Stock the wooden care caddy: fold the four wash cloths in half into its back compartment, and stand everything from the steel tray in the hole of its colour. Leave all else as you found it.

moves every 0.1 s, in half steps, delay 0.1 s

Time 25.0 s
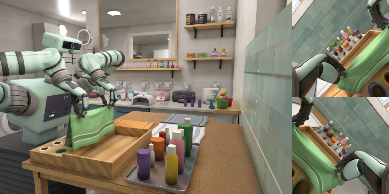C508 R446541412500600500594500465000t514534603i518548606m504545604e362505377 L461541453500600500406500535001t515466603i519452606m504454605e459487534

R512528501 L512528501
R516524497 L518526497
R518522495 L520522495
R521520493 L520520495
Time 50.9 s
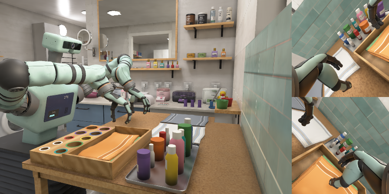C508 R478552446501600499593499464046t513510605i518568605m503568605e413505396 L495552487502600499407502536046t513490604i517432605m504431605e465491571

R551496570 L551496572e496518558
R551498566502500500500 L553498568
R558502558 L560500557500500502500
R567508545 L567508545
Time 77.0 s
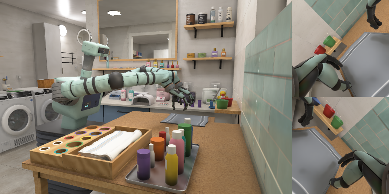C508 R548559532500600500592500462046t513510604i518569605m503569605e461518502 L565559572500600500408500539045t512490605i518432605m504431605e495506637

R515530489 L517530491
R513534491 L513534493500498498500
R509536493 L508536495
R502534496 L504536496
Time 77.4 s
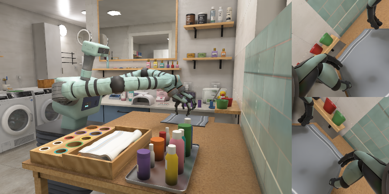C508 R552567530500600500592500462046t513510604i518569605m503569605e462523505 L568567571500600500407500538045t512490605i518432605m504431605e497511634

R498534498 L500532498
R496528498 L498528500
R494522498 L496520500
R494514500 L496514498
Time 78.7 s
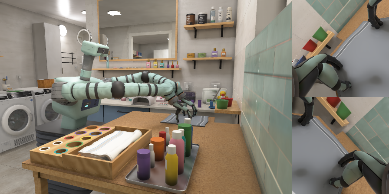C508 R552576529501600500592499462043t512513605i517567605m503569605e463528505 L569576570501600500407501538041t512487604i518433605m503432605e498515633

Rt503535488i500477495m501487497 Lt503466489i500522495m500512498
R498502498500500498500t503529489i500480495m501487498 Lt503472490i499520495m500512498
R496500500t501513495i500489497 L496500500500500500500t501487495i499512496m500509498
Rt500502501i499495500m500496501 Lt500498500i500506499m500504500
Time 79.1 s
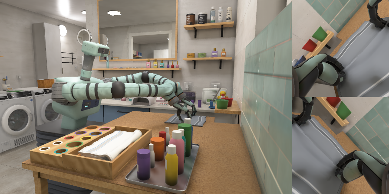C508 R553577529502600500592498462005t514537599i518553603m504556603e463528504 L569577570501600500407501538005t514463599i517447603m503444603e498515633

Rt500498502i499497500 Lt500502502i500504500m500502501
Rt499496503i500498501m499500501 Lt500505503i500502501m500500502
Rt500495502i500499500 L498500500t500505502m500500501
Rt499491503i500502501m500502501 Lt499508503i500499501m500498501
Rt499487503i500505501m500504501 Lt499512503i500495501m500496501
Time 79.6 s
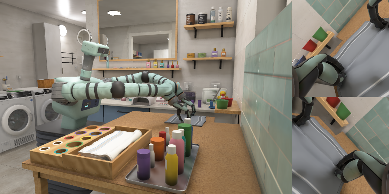C508 R553576529502600500592498462008t514533602i518553604m503555604e463528504 L569576570501600499407501538008t514467602i517447604m503445604e498515633

Rt499487502i500506501m500504501 Lt499513502i500494501m500495501
Rt500488502i500507501m500504501 Lt500512502i501493501
Rt500489501m500504501 Lt500510501i501493501m500496501
Rt500490501i500505501 Lt500509501i501494501m500496501
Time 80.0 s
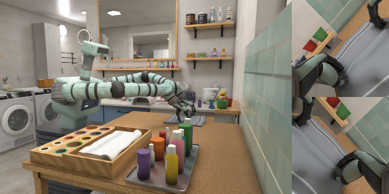C508 R552576529502600500592498462022t513523604i517557605m503558604e463528504 L569576570501600499407501538022t513477604i518443605m503442605e498515633

Rt500491501m500503501 Li500495500
Rt500497501i500500501m500500501 Lt500502501i500499501m500500501
Rt500506499i500497499m500499500 Lt500495499i500503499m500501500
Rt501515497i500491498m500496499 Lt501486497i500508498m500504499
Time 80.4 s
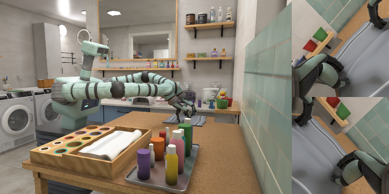C508 R552576529502600500592498462026t513520604i517558605m503559605e463528504 L569576570501600499407501538027t513480605i518441605m503441605e498515633

Rt502523494i500486496m500493498 Lt502479494i499513496m500506498
Rt502523493i500486496m500492498 Lt502478493i499513496m500507498
Rt502520492i499486495m500492498 Lt502478490i499514495m500508497
Rt501514494i499489496 Lt502485494i500511497m500506499
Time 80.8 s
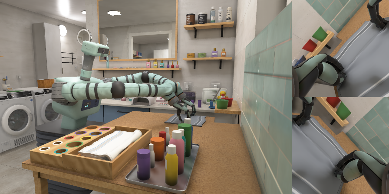C508 R553576529502600500592498462005t514534602i518550603m503552603e463528504 L569577570501600499407501538005t513465601i517449603m503447603e498515633

Rt501509497i500492498m500496500 Lt502488495i500510497
Rt501505498i500495499m500498500 Lt501492497i500508498m500502500
Rt501505499i500494499 Lt501490497i499509498m500503500
Rt500504499i500495499m500498500 Lt501492497i499508498
Rt501510496i500491497m500496499 Lt502485494i499513496m500505499
Rt501514494i500488496m500495498 Lt502484493i500514495m500506498
Rt503522489i499483493m500492497 Lt503477488i499518492m501508497
Rt503524487i499481492m501491496 Lt503476487i499519492m501509497
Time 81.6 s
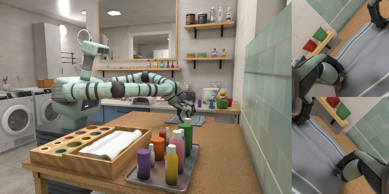C508 R553576529502600500592498462004t514534602i518550604m503550604e463528504 L569576570501600499407501538003t514466602i518450604m503450604e498515633

Rt503525486 Lt504475486i500520491
Rt504525486i500480491m501492496 Lt505475486
R496502498500500502500 Lt503474486i499520491m500508497
Rt505526486m500491496 Lt503474485m500508496
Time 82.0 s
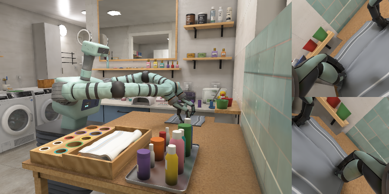C508 R553576529502600500592498462002t512534602i515549604m504548604e463528504 L569576570501600499407501538002t513465602i517451604m504451604e498515633

R496502498 Li500521490m500509496
Ri500479491 Lt504473485
hold
R496498500m500491496 L498496502
R496492500t504527485i500479490 L498490502i500522490
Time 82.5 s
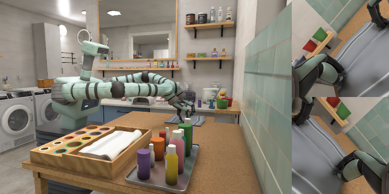C508 R552576529501600500593499462002t513534602i516549605m504548604e463527504 L569576570501600499407501538001t513465602i516450604m503452604e498515633

R496482498 L498480500
R494470498t504528485i500478490m501491496 L496470500i500522490
R494464500 L494464500t504472484m501509496
R494464500 L494464500e499484488
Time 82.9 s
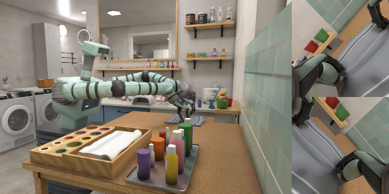C508 R553572529501600500593499462002t514534603i518549605m504547604e463524504 L569572570501600499407501538001t513465603i518451605m503452604e497513634

R494466500500500502500t504529484i499478489m500490496 L496466500502500502500t504472484e499490488
R494468498 L496466500m500509496e499494492
R494468500m500490495 L496466500
R492464499t504530483i499477489 L494464500
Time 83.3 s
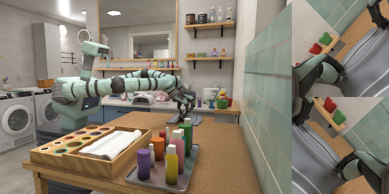C508 R552565529500600499593500462001t513534603i517549605m503546605e462521506 L569565570500600500407500538001t513465603i517452605m504453604e497509633

R492458499 L492458499t504471484
R490454499 L492452499
R490452499 L492452501i499522489
R490450499 L492450501m500510495
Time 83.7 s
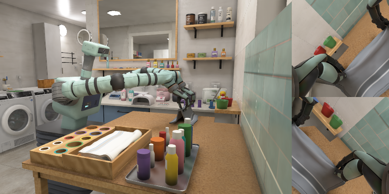C508 R552556530500600499593500462001t514534603i518548605m503546605e461516506 L568556571500600500407500538001t513465603i517451605m504453604e495506634

R488450499m501490495 L488448501t504471483
R484450501 L484448503
R476452502 L478452504
R468454504i498477488 L472456504
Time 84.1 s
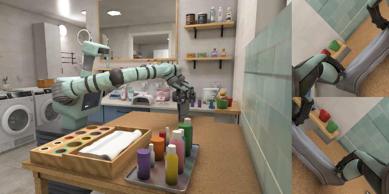C508 R549546530500600499593500462001t514534603i518548605m505546605e460509505 L566545571500600500407500538001t513465603i518451605m504453604e493501636

R459460507 L462460505e485474513
R449464508e490480469 L449462508
R443464510502498502500 L441464512
R441466510 L441466512
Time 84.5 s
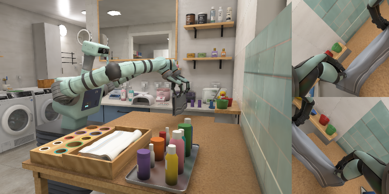C508 R540537532500600499593499462001t514534603i518548605m505546605e456503497 L557537573500600500407500538001t513465603i518451605m504453604e488495642

R445470510 L445470510
R449474508 L449474508
R457478507 L455476507502498502500
R466482506 L464480505
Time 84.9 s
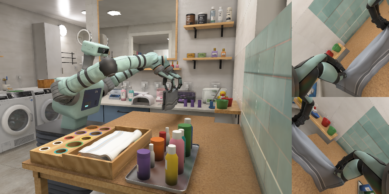C508 R529531534500600500593500463001t514534603i518548605m505546605e452497492 L546531576500600500407500537001t513465603i518451605m504453604e484491648

R472484504500498500500 L472484504
R480488503 L480488503500500500500
R488492499 L486490501
hold
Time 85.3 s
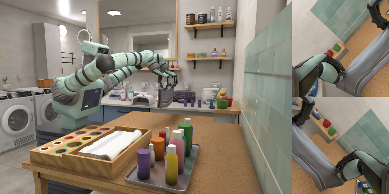C508 R524529536500600500593500464001t514534603i518548605m505546605e450495490 L541529577500600500407500537001t513465603i518451605m504453604e482490651

R496496500
hold
hold
hold
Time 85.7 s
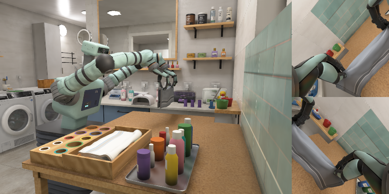C508 R524529536500600500593500464001t514534603i518548605m505546605e450495490 L540529577500600500407500537001t513465603i518451605m504453604e482490651

R496498498
R496498496
hold
R496496498
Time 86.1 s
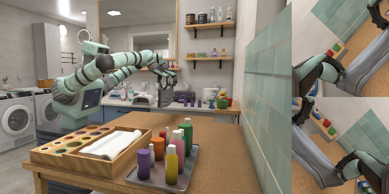C508 R524529535500600500593500464001t514534603i518548605m505546605e450495490 L540529577500600500407500537001t513465603i518451605m504453604e482490651

hold
hold
R496498498
hold
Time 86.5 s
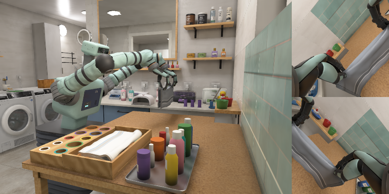C508 R524529535500600500593500464001t514534603i518548605m505546605e450495490 L540529577500600500407500537001t513465603i518451605m504453604e482490651

hold
hold
hold
hold
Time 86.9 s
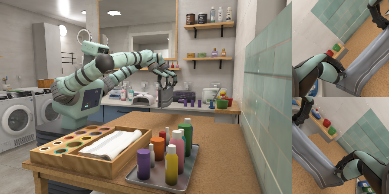C508 R524529535500600500593500464001t514534603i518548605m505546605e450495490 L540529577500600500407500537001t513465603i518451605m504453604e482490651

hold
hold
hold
hold
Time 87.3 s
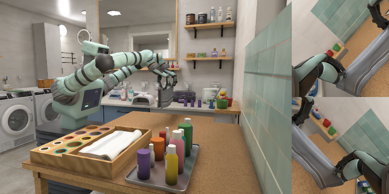C508 R524529535500600500593500464001t514534603i518548605m505546605e450495490 L540529577500600500407500537001t513465603i518451605m504453604e482490651

B500498500
B501492500
B501482500
B501473500
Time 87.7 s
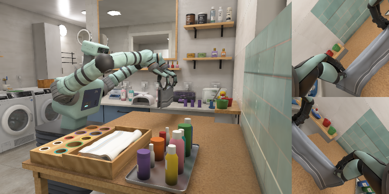C508 R523529533500600499593500464001t514534603i518548605m505546605e449495486 L540529574500600500407500537001t513465603i518451605m504453604e481490647

B502464500
B503456500
B503450500
B503444499
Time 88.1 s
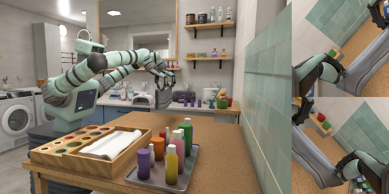C508 R518529513500600500593500464001t514534603i518548605m505546605e444495467 L534529555500600500407500537001t513465603i518451605m504453604e476490628

B504439499
B504435500
B504433500
B504433499
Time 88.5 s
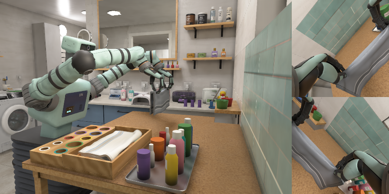C508 R510529486500600500593500464001t514534603i518548605m505546605e436495440 L527529527500600500407500537001t513465603i518451605m504453604e469490601

B504433499
B504434500
B503438500
B503443499
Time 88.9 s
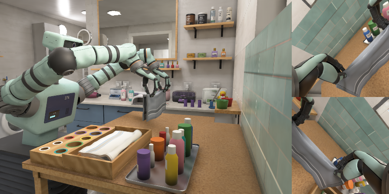C508 R503529457500600500593500464001t514534603i518548605m505546605e428495413 L519529499500600501407500537001t513465603i518451605m504453604e461490573

B503449499
B503455500
B502463500
B502471500
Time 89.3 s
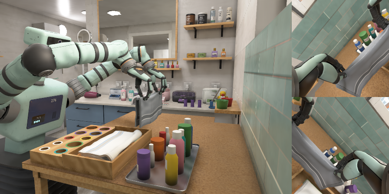C508 R497529437500600500593500463001t514534603i518548605m505546605e423495393 L513529479500600501407500537001t513465603i518451605m504453604e456490554

B501480500
B501490500
hold
hold
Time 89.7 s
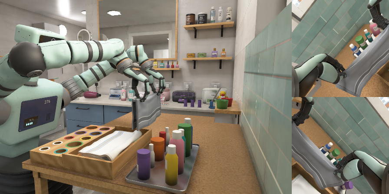C508 R495529432500600500593500463001t514534603i518548605m505546605e422495388 L512528473500600501407500537001t513465603i518451605m504453604e454490548

hold
hold
hold
hold
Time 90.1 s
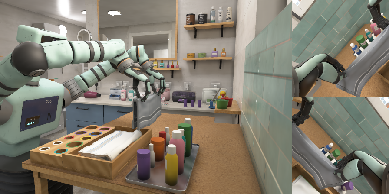C508 R496529433500600500593500463001t514534603i518548605m505546605e422495388 L512529474500600500407500537001t513465603i518451605m504453604e454490548

hold
hold
hold
hold
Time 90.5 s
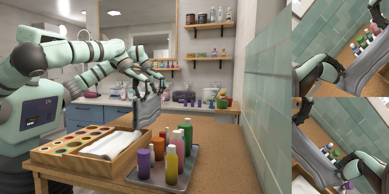C508 R496529433500600500593500463001t514534603i518548605m505546605e422495388 L512529474500600500407500537001t513465603i518451605m504453604e454490548

hold
R492496493 L492496493
R487496487 L487496487
R481498481 L481496481
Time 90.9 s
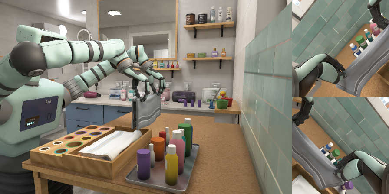C508 R495529432500600500593500463001t514534603i518548605m505546605e421494386 L511529473500600500407500537001t513465603i518451605m504453604e454489548

R478496474 L476496474
R474496468 L472496468500498500500
R471496464 L469496464
R467496459500498500500 L463496457
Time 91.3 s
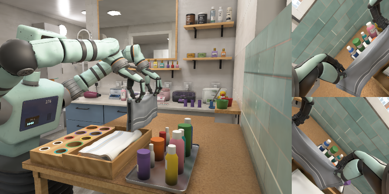C508 R490529425500600500593500463001t514534603i518548605m505546605e417494379 L506529467500600501407500536001t513465603i518451605m504453604e454487544

R465498455 L461496455
R467498454 L465498453
R471498456 L469500454500498500500
R475500456 L473502456
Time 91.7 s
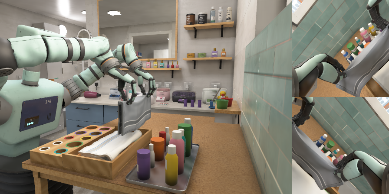C508 R483529415501600500593499464001t514534603i518548605m505546605e410494369 L499529456500600501407500536001t513465603i518451605m504453604e455484537

R477502454 L477502456
R479502456 L479500456
R481500459 L479500458
R484500467500498502500 L482500467
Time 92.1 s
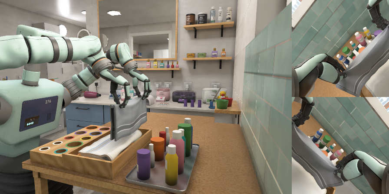C508 R479530405501600500593499464001t514534603i518548605m505546605e404495361 L495530447500600501406500535001t513465603i518451605m504453604e455483528

R486500473 L486500475
R489500481 L489500481498500500500
R493498487 L493498487
R496496496500500500500 L496498496
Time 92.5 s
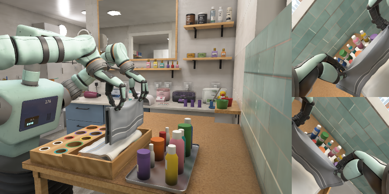C508 R477531401500600500594500465001t514534603i518548605m505546605e400496358 L492530442500600500406500535001t513465603i518451605m504453604e455482524

hold
hold
R498498502
hold
hold
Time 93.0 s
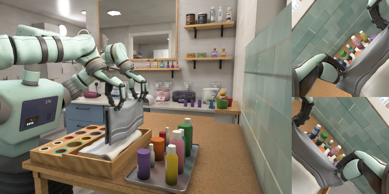C508 R477531400500600500594500465001t514534603i518548605m505546605e400496358 L492531442500600500406500535001t513465603i518451605m504453604e455482524

hold
R500496502 L500498504
Le498498496
hold
